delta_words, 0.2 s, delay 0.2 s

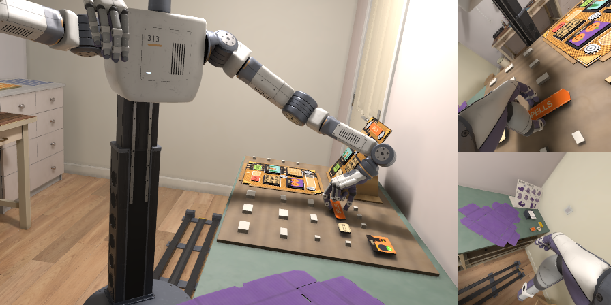R -228 39 805, 0 100 0, 52 0 -86, 96, tips 15 -12 123, 21 106 124, 4 106 125, -13 107 122, -28 104 102. L 416 479 1224, -1 100 0, 99 1 -12, 37, tips 15 -21 125, 23 -73 125, 6 -73 125, -10 -40 66, -22 -39 60. Base. Camera 517, 3 26 96, 99 -10 0

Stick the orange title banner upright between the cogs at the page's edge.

R right 0 tipaway 0t500500500 L down 7 tipaway 0 close 1t500500500i500501500m500501500r500500500l500501500 B500500500
